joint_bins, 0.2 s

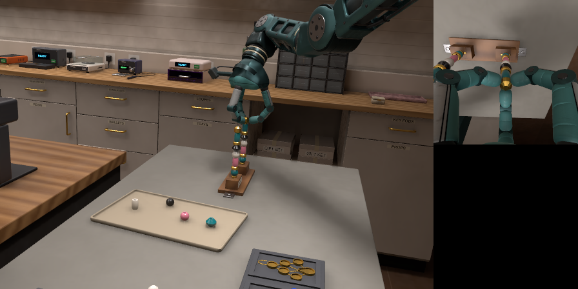R joints 63 52 42 38 -110 72, 375 -439 1020, 0 0 -100, -59 -81 0, 16, tips 0 -16 136, 14 8 136, -14 8 136. Torso joints 811. Camera 377 664 1265, 6 -96 -27, -99 -8 6

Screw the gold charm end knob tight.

130 113 158 137 142 172 15 128 129 128 127 127 128 129 127 128 128
